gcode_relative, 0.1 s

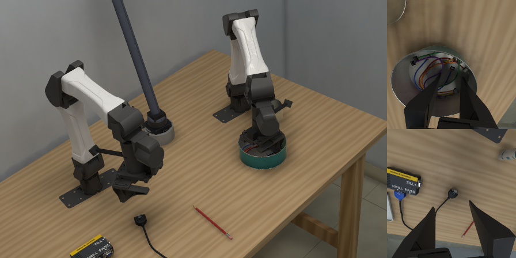R 270 -277 125, 1 1 -100, -56 83 0, 75. L 327 211 33, 0 0 -100, 100 4 0, 45. Camera 1496 -824 1336, -67 43 -61, 60 80 -10

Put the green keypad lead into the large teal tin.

T2 G91 G1 X0.0 Y0.0 Z0.0 A0.0 B0.0 C0.0 S44.5
